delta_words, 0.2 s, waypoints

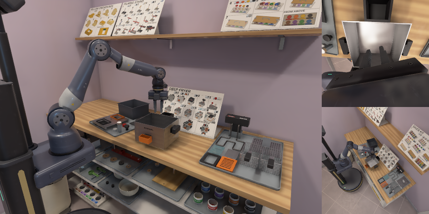R -15 374 1079, 1 100 0, 98 -1 -21, 26. Base. Camera 563, 0 31 95, 100 0 0

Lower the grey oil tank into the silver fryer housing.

R left 62 down 8 away 82 ccw 13 B500500500
